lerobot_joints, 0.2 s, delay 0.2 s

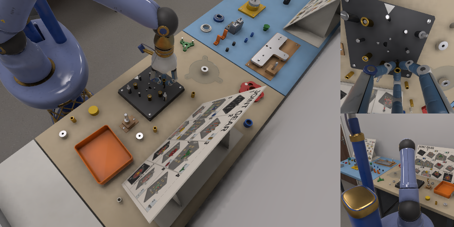R joints -46 38 4 79 -3 64 -35, 420 401 916, 0 -1 -100, 8 100 -1, 10, tips 0 -12 146, 11 7 146, -12 7 146. Torso joints 480. Base. Camera 810 146 1517, -38 29 -88, 56 83 3
{"j1.pos": -45.6, "j2.pos": 38.2, "j3.pos": 4.0, "j4.pos": 78.9, "j5.pos": -3.1, "j6.pos": 63.5, "j7.pos": -35.4, "grip.pos": 7, "thumb_x.pos": 0.0, "thumb_y.pos": -12.1, "thumb_z.pos": 145.9, "index_x.pos": 11.2, "index_y.pos": 6.6, "index_z.pos": 145.6, "middle_x.pos": -12.0, "middle_y.pos": 6.7, "middle_z.pos": 145.7, "t1.pos": 479.8, "forward.pos": 0.0, "left.pos": 0.0, "turn_left.pos": 0.0}

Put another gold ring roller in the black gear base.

{"j1.pos": -45.5, "j2.pos": 39.7, "j3.pos": 4.1, "j4.pos": 80.2, "j5.pos": -3.3, "j6.pos": 60.6, "j7.pos": -35.3, "grip.pos": 0, "thumb_x.pos": 0.0, "thumb_y.pos": -5.4, "thumb_z.pos": 142.9, "index_x.pos": 4.3, "index_y.pos": 0.7, "index_z.pos": 141.6, "middle_x.pos": -3.5, "middle_y.pos": 1.9, "middle_z.pos": 141.4, "t1.pos": 479.8, "forward.pos": 0.0, "left.pos": 0.0, "turn_left.pos": 0.0}
